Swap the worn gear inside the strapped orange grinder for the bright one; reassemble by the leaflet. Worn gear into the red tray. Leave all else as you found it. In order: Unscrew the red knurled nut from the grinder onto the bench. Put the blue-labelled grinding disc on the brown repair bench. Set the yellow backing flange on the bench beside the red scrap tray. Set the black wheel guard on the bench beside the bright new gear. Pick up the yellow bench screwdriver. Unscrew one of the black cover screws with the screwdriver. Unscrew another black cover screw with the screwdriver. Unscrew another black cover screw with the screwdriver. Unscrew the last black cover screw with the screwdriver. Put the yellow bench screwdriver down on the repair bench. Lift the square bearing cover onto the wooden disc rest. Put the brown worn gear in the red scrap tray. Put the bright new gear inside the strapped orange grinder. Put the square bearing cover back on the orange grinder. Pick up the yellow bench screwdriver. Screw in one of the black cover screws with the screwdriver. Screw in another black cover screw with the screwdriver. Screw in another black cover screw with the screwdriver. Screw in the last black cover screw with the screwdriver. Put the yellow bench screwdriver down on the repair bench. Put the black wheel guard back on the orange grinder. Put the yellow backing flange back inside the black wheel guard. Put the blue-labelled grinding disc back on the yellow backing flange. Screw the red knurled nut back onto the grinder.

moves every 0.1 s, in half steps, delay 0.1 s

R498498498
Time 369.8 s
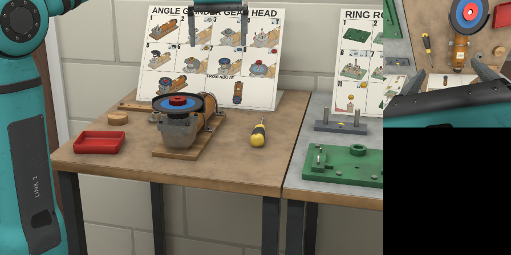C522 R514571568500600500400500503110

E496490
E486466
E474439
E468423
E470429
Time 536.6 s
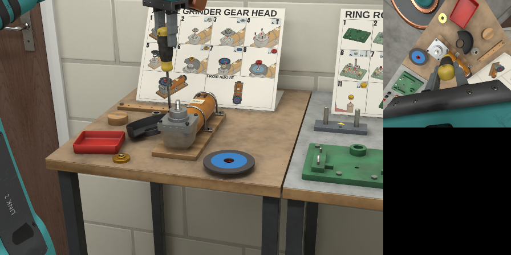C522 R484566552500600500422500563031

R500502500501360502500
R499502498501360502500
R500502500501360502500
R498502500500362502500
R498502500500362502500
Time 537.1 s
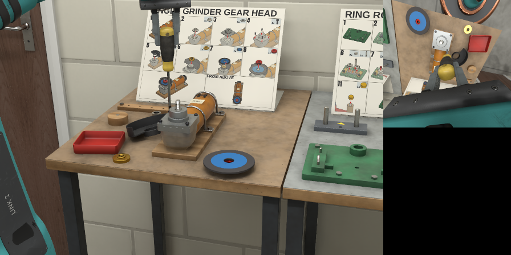C522 R484566552500600499407500464031

R498502499499362502500
R498502499501360503500
R499502499500360503500
R498502497501360502500
R497502497501360502500
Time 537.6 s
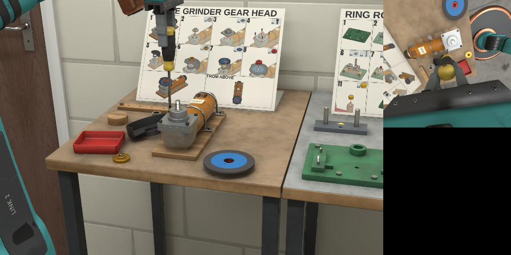C522 R484566552500600500484500401031

R498502498500368502500
R498502498500408502500
R498502499499452502500
hold
hold
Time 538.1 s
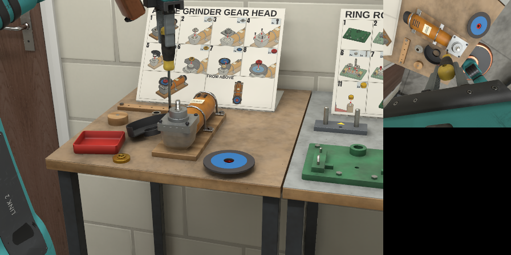C522 R484566552500600500544500410031

hold
R499494497500514500500
R499488497500536500500
R499486497500572500500
R499490497500606500500
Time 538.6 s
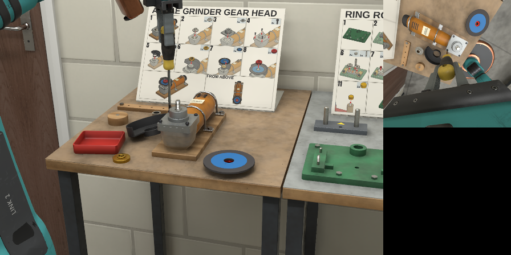C522 R484565552500600499526499403031

R501494498502628501500
R500496498502634500500
R500498498502636500500
R499498498500636500500
R501498497500638500500
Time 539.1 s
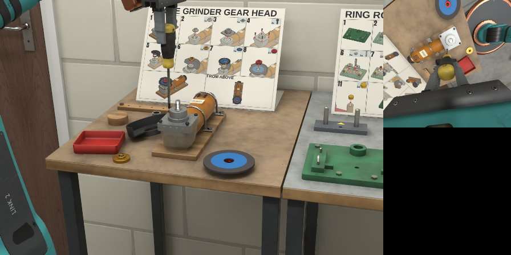C522 R484565552500600500433500426031

R500498497500638500500
R500498497500638500500
R499498497501636498500
R499496496500636498500
R500496496500636498500
